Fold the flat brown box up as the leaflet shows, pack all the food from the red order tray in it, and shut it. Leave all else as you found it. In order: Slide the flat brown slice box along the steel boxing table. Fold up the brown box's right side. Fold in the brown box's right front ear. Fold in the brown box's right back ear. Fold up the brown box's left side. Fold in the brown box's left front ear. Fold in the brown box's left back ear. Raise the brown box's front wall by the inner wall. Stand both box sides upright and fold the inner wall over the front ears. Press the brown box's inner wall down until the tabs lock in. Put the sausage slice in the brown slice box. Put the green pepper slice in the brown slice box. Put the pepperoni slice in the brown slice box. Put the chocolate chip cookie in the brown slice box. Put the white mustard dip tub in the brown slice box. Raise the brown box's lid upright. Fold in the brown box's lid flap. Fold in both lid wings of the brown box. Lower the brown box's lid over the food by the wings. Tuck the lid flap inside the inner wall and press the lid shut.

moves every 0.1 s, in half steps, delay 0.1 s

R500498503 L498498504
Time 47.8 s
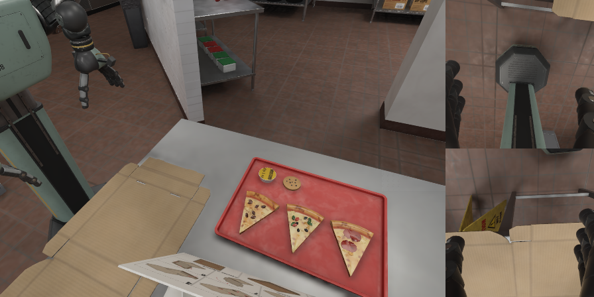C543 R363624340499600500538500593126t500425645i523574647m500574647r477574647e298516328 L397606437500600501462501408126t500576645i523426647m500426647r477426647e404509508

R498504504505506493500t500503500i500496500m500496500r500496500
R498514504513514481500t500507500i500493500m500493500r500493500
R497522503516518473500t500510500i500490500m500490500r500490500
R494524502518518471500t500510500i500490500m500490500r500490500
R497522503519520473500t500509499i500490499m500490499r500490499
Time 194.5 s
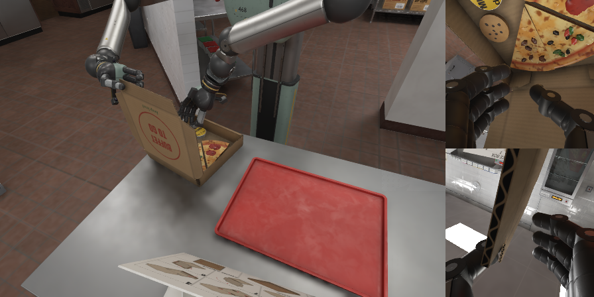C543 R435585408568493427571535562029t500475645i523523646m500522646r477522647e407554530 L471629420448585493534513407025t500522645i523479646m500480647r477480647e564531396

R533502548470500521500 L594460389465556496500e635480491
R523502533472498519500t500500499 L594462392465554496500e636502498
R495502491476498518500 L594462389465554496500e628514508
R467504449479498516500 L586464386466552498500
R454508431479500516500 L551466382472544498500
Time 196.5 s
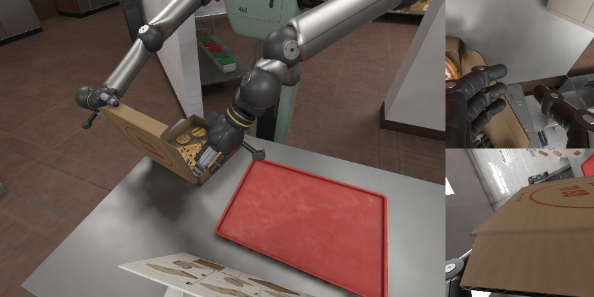C543 R427599398574481436539590518033t500472646i523523647m500523646r477522646e429584502 L486610352446584494465471411030t500525645i523477647m500477647r477477647e588525394

hold
Rt500508498 L498500504
Rt500509498
Ri500499500
Rt500510498
L503498503
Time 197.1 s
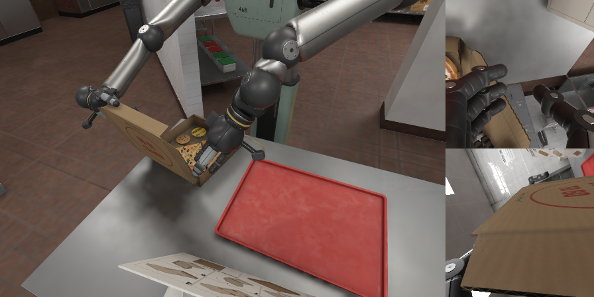C543 R427599398574481436539590518032t500473646i523524647m500523646r477523646e429584502 L486611352446584493465471411030t500525645i523477647m500477647r477477647e588525394

Rt500510497
hold
Ri500499500
hold
hold
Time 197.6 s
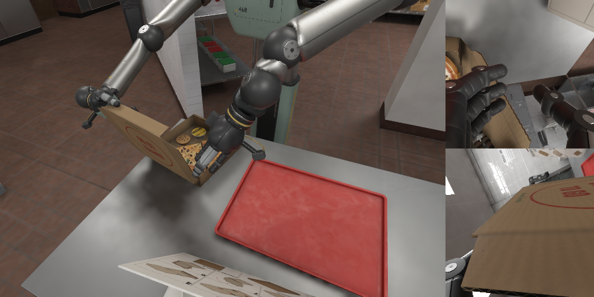C543 R428599398574481436539590518030t500475645i523523647m500523646r477523646e429584502 L486611352446584493465471411030t500525645i523477647m500477647r477477647e588525394

hold
L476500518500502500500
Ri500499499 L452502533
L442502543500502500500
L447500543
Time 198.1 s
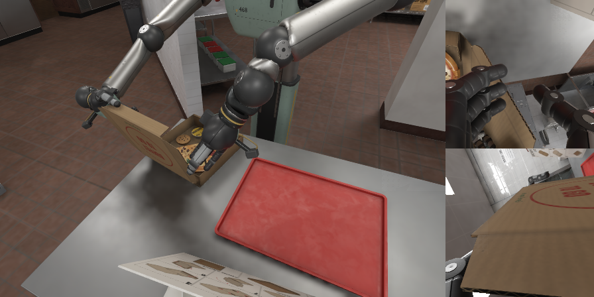C543 R428599398574481436539590518030t500475645i523523647m500523646r477523646e429584503 L481611355446584494464471411030t500525645i523477647m500477647r477477647e585525394

L465496536
R504496505i500501500 L487494527
R501480502 L500496516
R491464502 L502496509
R463468527
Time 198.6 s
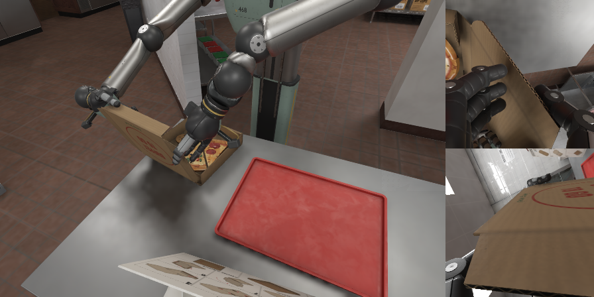C543 R427597398574481436539590518027t500478644i523523646m500523646r477523646e429583502 L473611363446584494464471412030t500525645i523477647m500477647r477477647e580525395

R431480557
R413490580t500502499
R418494582501502502500t500497501
R450498559507506502500t500494501 L504496505
R483498533513510502500t500494502e478490535
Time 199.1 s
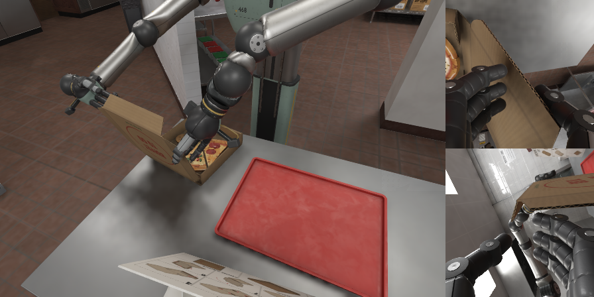C543 R409593411574482435539590519023t500482643i523523646m500523646r477523646e422581511 L473611363446584494463471412030t500525645i523477647m500477647r477477647e580525395

R500500521515512503500e480484528 L504498502
R501500520514512504500e474470531 Lt500499500
R503498521513512502500e465450536 L504498502
R503498524514512501500t500499500e460430540 L504498505
R507502523516514500500e462412538
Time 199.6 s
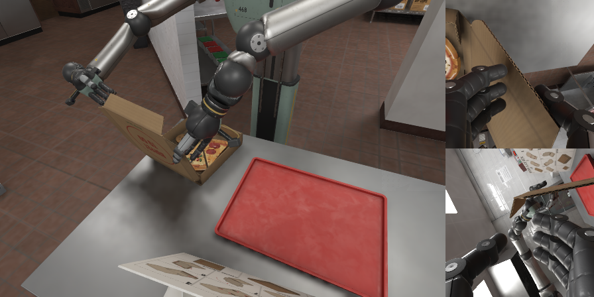C543 R406594417567492426539588526029t500476645i523523646m500523646r477523646e414573522 L473610363446584494463471412030t500525645i523477647m500477647r477477647e580525395

R511504519517516501500e467402539 L505496506
R512508516520518504500e477406538 L508496506497500500500t500500499
R510508515521518503500e483418538 L508494506
R510508515521518503500e490432540 L507494508497500503500
R512506514521518503500e494444548 L505496506497498503500
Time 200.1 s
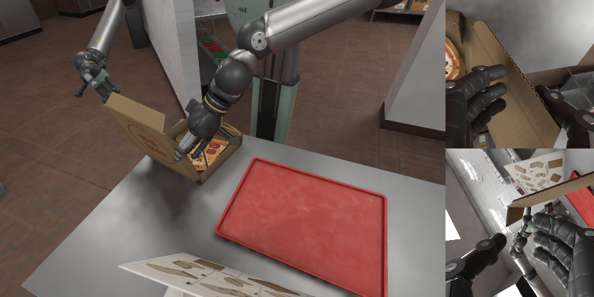C543 R407596422554506416543584534030t500476645i523523646m500523646r477523646e405547534 L474610365447584493463470412030t500524645i523477647m500477647r477477647e582524395

R516506515527522503500e497444561 L510496512496498501500
R520510520535530504500e502444575 L518492524493498501500
R527512525542536506500e506446574 L523488530490498504500t500500501
R534514526551542506500e510450560 L531488539485498505500
R536520527559548507500e509464535 L539490548483498504500e541488504
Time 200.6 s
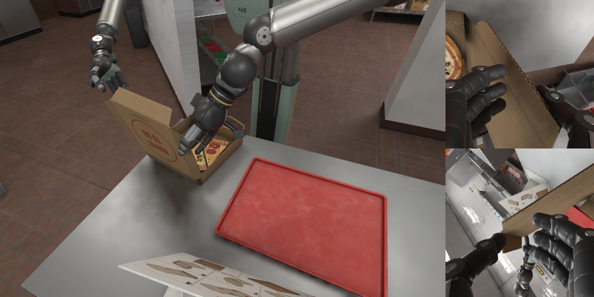C543 R410600426531531410551574544030t500475645i523523646m500523646r477523646e405532553 L477609369445583488465464413030t500525644i523477647m500477647r477477647e587523395

R536524527563552509500e505472496 L539494551484496506500t500499500e538492504
R533524529563552509500e502468448 L535498546484496506500e532498504
R524516522549542508500e504464428 L530500538487496503500
R512508508525522505500 L522500529490498504500
L514500519
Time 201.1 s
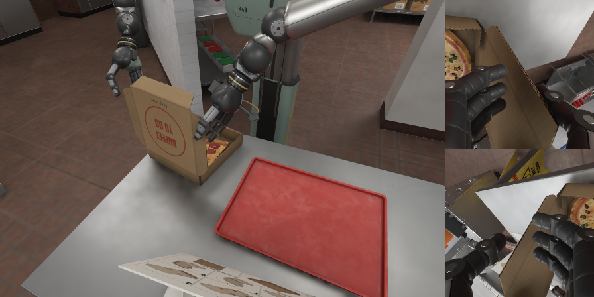C543 R417606434492574433567554551030t500475645i523523646m500523646r477523646e407523551 L486607381442577474470450419030t500525645i523477647m500477647r477477647e598521396

hold
hold
hold
hold
Lt500499500
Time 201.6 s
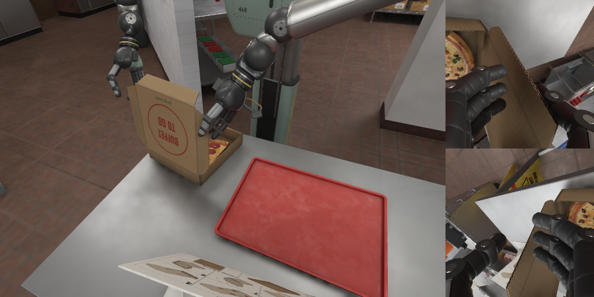C543 R418607434490576436568552551030t500475645i523523646m500523646r477523646e407522549 L488607383441576472470448420030t500525645i523477647m500477647r477477647e600522396

hold
R498500501 L503500500
hold
hold
hold
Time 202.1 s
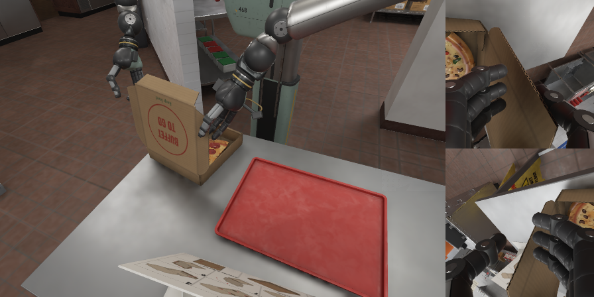C543 R417607434490576436568552551030t500475645i523523646m500523646r477523646e407522548 L488607383441576473470448420030t500525645i523477647m500477647r477477647e600522396

R518498484502498499500e499504474 L501498502
R533496468503496497500e499508456 L500498503500498500500
R544496462 Lt500499499
R546498468
R541498483 L503498503
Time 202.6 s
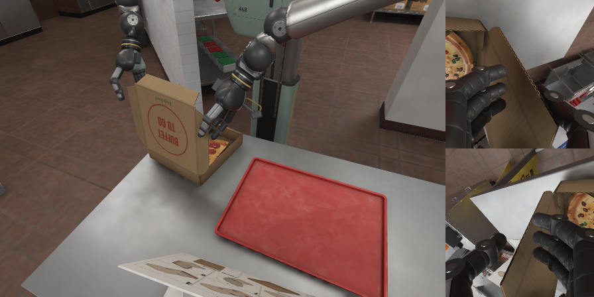C543 R423607429492577437568551553030t500475645i523523646m500523646r477523646e407523542 L487608383442576472471448419030t500524645i523477647m500477647r477477647e599522396

R530498498499502498500 L502496506503496500500
R520498504496512493500 L499496508508486503500
R514498504495524485500 L496496511512476508500t500501501
R510496502494530481500 L498496510516470510500
R510496502494532481500 L499496508518468511500
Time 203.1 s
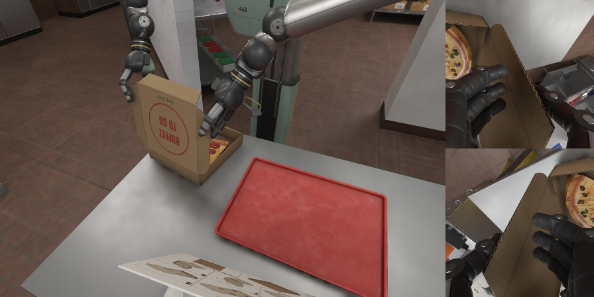C543 R430607426490576436575548545030t500475645i523523646m500523646r477523646e407523536 L487607384442576471480452414029t500524644i523477647m500477647r477477647e598522396

R510496502496530483500e504496483 L499498508516470510500
R511496501496530483500 L498496510515470511500
R511496501494530481500 L498494510515470511500
R511496504496532483500 L499496511514470509500e479492500
R512498508497532484500 L501496513514468509500e473492500
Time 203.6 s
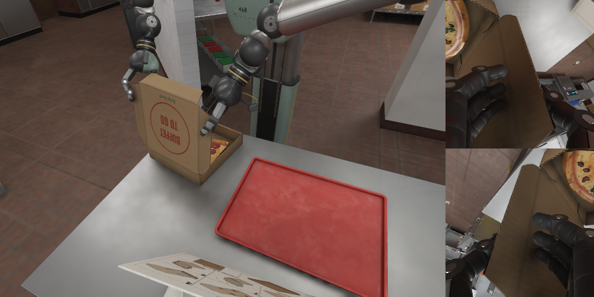C543 R432606426485575436592534519030t500475645i523523646m500523646r477523646e408523534 L486607386444575466511466407030t500525645i523477647m500477647r477477647e595523395

R514498509495532485500 L503498516512466508500
R514498509497534487500t500502500 L505498515512466508500t500499499
R515498508497536487500 L503498516511464509500t500498499r500504499
R518500508494536490500r500496500 L503500519507464508500t500497499r500506499
R522504510492536494500t500504499 L504502523504462507500t500496499r500507499
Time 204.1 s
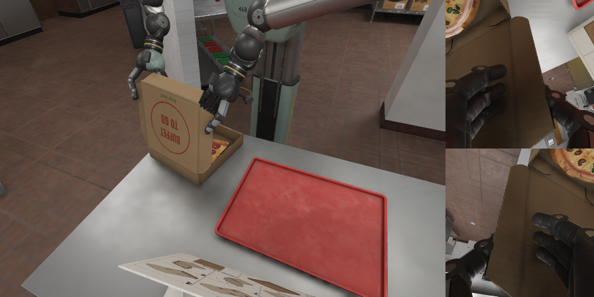C543 R435606428476576440597522489032t500473645i523523646m500523646r477526647e410521527 L487607389450576458541478411033t500527646i523477647m500477647r477473647e588521395

R525504510492538497500t500505499r500495499e531482428 L502504527502462509500i500501500m500502500r500503500
R528504510492538497500r500495499e542480414 L501504531501462510500t500492498i500503499m500503499r500503499e414488517
R533506508489538499500t500506499e558474402 L499506535498462513500t500490497i500504499m500504499r500503499e398486523
R536506505486534502500e567470400 L496506538493468514500t500491497e393480532
R536508508483512502500t500507498e544488438 L496508538492488515500t500492498i500501500m500501500e429482528
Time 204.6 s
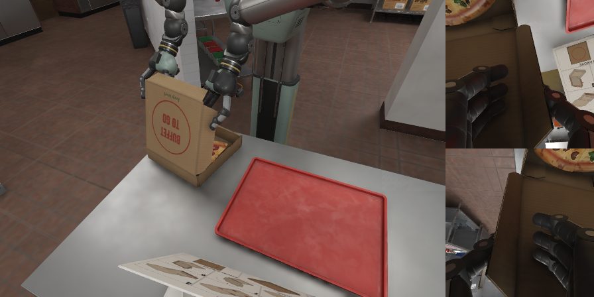C543 R441608431460573444589516458033t500472646i523523646m500523646r477521646e419516509 L488608395460573445568484429030t500527645i523479646m500480646r477478646e569518398

R535506510480492501500t500508498r500501501 L499506538492508518500t500493498r500498501e477496510
R525504507486490502500t500511497r500502501 L499502530495510512500t500493498i500499500m500499500
Rt500513497r500503501 Lt500495499i500497501m500496501
Rt500514496 Lt500493499
Rt500515496 Lt500491499
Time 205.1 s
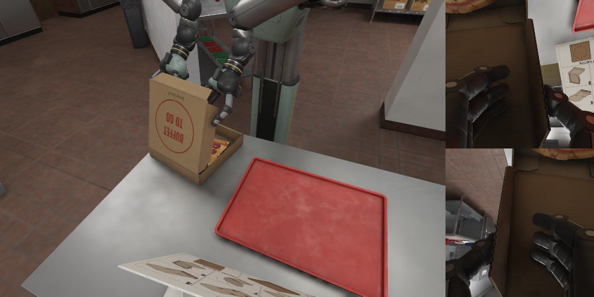C543 R446609433458565437588513455035t500470646i523523646m500523646r477521646e423516502 L488609401453566441571488431034t500531646i523480646m500480646r477478646e561516401

Rt500515496 Lt500489498m500499500
Rt500516496 Lt500488498i500499500
Lt500487498
Rt500515496 Lt500486497
Lt500485497
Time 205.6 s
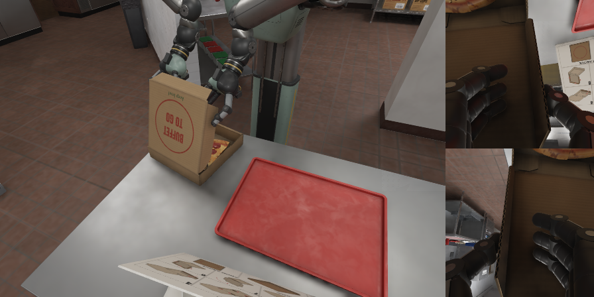C543 R446609432458565437588513454031t500474645i523523646m500523646r477522647e423516502 L488609401454566440571488431036t500530646i523477647m500477647r477477646e561516401

Rt500514496
Lt500485496
hold
Lt500486496
Rt500511496
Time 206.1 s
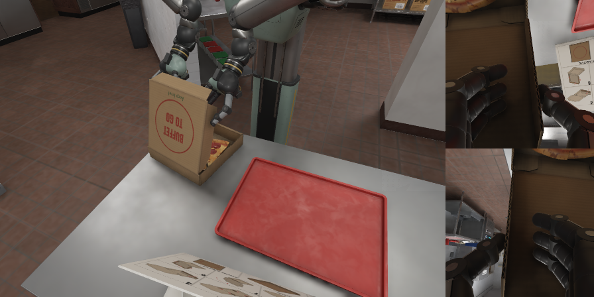C543 R446609432458565437588512454028t500477645i523523646m500523646r477522647e423516502 L488609401454566440571488431031t500526645i523477647m500477647r477477646e561516401

Rt500511497 Lt500487496
Rt500510497
hold
Rt500509497 Lt500489496
hold
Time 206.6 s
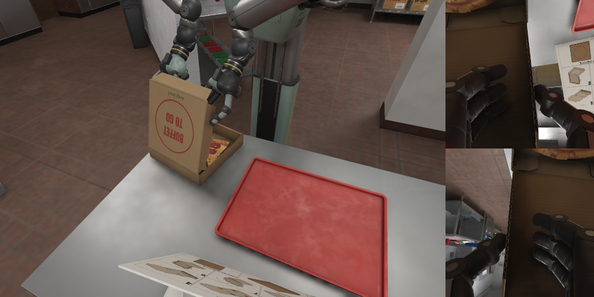C543 R446609432458565437588512454028t500477645i523523646m500523646r477522647e423516502 L488610401454566441571488431029t500523645i523477647m500477647r477477646e561516401

hold
R508498501t500508497 Lt500490497
Lt500491497
R511500506499488498500 L501500510500512500500
R516504515499474498500t500508498 L509504513500528503500t500492497
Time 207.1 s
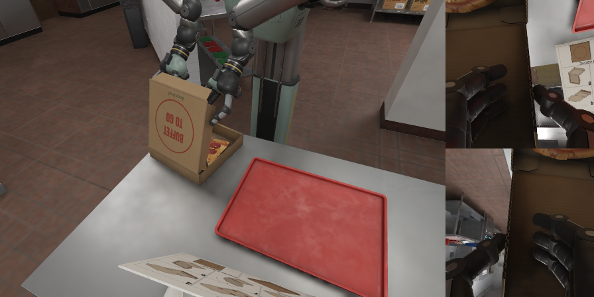C543 R446609432459565436589512455029t500476645i523523646m500523646r477523647e423516502 L487610401453566441570488430028t500523645i523477647m500477647r477477646e561516401

R517506522496466498500 L513504515498536504500
R515506524494462500500t500508498 L513502515500538506500t500493498e635540473
R513506521493462498500 L512502514500538506500e643544485
R509504516492462497500e457576649 L512500514499538508500t500494498e646566495
R507502515490460495500e472582641 L512500511501540510500e643584506
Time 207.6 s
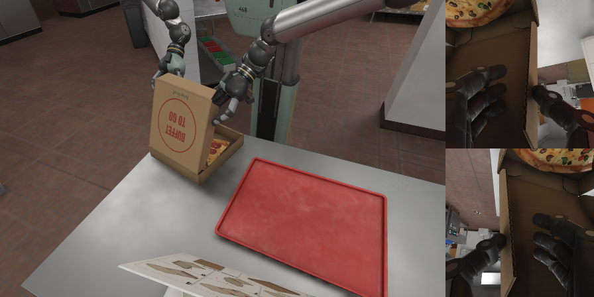C543 R449611438480563425598510483029t500476645i523523646m500523646r477523647e408526530 L491612404436564458547490412028t500522644i523477647m500477647r477477646e590524395

R506502516490460498500t500508498e488572624 L512500508501542510500t500494499e628576519
R506502516490460498500t500507498e499550596 L514500507499540511500t500494499
R506504516492460499500e503530571 L514502509498540510500t500495499
R506506516495462504500 L513504512497540505500
R506508516499462508500 L513508512493540501500
